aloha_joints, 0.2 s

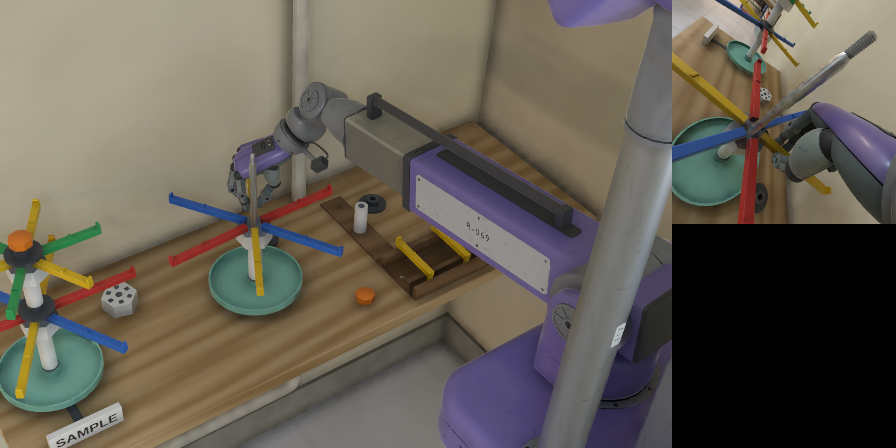R joints -4 84 130 37 -64 -74, 707 152 162, 9 2 -100, 41 91 5, 7, tips 15 37 121, 24 60 122, 6 59 123, -7 29 63, -17 31 56. Torso joints 660. Base. Camera -457 808 1297, 61 -44 -66, -56 -83 3
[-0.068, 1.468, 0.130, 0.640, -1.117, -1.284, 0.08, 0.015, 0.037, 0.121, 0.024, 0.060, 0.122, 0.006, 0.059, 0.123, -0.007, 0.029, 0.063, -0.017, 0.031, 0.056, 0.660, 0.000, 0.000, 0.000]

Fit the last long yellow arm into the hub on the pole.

[-0.068, 1.468, 0.131, 0.639, -1.119, -1.282, 0.09, 0.015, 0.036, 0.121, 0.024, 0.060, 0.122, 0.008, 0.058, 0.123, -0.008, 0.029, 0.063, -0.017, 0.031, 0.057, 0.660, 0.000, 0.000, 0.000]
